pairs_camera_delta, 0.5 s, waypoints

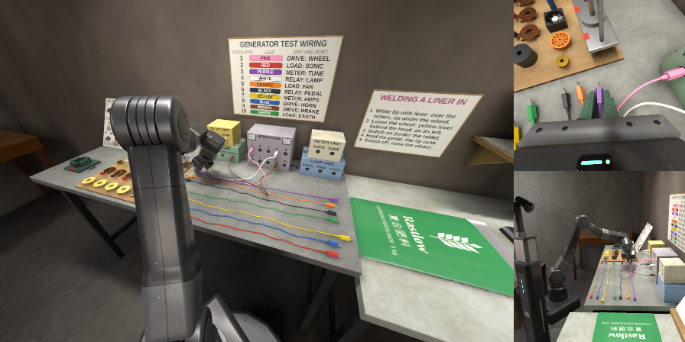R -289 -8 842, -53 47 71, 52 -49 71, 15. Base. Head -42 34. Camera 500, 0 -82 -57

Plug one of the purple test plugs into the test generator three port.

position x=-16 y=-75 z=-75 rotation rx=-0.3 ry=+10.0 rz=+6.6 grip=-15 | base forward=+0 left=+0 turn_left=+0.0
